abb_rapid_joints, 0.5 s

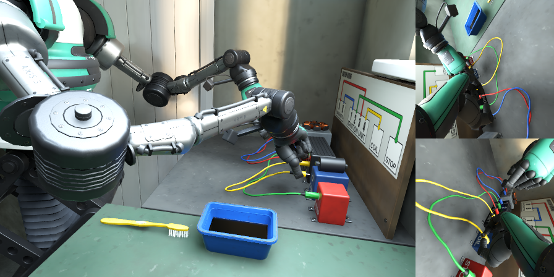R joints 52 41 -53 91 60 -52 -49, 599 -151 53, 46 -20 -86, 26 96 -8, 2, tips 18 34 107, 19 57 108, 6 45 62, -10 44 55, -22 42 51. L joints 51 16 -42 91 44 -81 -58, 563 21 102, 47 22 -86, 1 97 26, 15, tips 17 -26 106, 17 -68 108, 6 -43 74, -10 -40 66, -21 -40 60. Torso joints 274. Base. Camera 327 -691 329, 10 94 -32, 99 -10 1
T_ROB_R: MoveAbsJ [51.6,41.4,-52.6,91.1,59.7,-52.3,-48.9], vmax, fine, tool0;
T_ROB_R: g_MoveTo 1.9;
T_ROB_R: Set_thumb [18.2,34.2,106.8];
T_ROB_R: Set_index [18.5,57.4,107.6];
T_ROB_R: Set_middle [6.1,44.8,62.2];
T_ROB_R: Set_ring [-9.7,43.5,55.3];
T_ROB_R: Set_little [-22.1,42.0,50.8];
T_ROB_L: MoveAbsJ [50.6,15.9,-42.1,91.1,44.1,-81.3,-57.6], vmax, fine, tool0;
T_ROB_L: g_MoveTo 14.7;
T_ROB_L: Set_thumb [17.2,-25.9,106.3];
T_ROB_L: Set_index [17.1,-68.0,107.7];
T_ROB_L: Set_middle [6.0,-43.3,74.0];
T_ROB_L: Set_ring [-9.6,-40.5,65.7];
T_ROB_L: Set_little [-20.9,-39.5,59.7];
Set_torso [274.3];
Set_base [0.0,0.0,0.0];

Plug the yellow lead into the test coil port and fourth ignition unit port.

T_ROB_R: MoveAbsJ [51.7,39.1,-53.6,88.8,58.2,-51.2,-48.7], vmax, fine, tool0;
T_ROB_R: g_MoveTo 0.0;
T_ROB_R: Set_thumb [18.9,42.5,102.7];
T_ROB_R: Set_index [20.2,49.5,103.7];
T_ROB_R: Set_middle [6.1,44.6,62.5];
T_ROB_R: Set_ring [-9.9,43.8,55.1];
T_ROB_R: Set_little [-21.7,42.0,50.8];
T_ROB_L: MoveAbsJ [49.9,17.2,-40.7,93.5,44.5,-84.1,-53.7], vmax, fine, tool0;
T_ROB_L: g_MoveTo 15.2;
T_ROB_L: Set_thumb [17.1,-25.9,106.3];
T_ROB_L: Set_index [16.8,-68.0,107.9];
T_ROB_L: Set_middle [5.8,-43.2,74.4];
T_ROB_L: Set_ring [-9.6,-40.4,65.2];
T_ROB_L: Set_little [-20.7,-39.5,59.8];
Set_base [0.1,0.0,0.0];
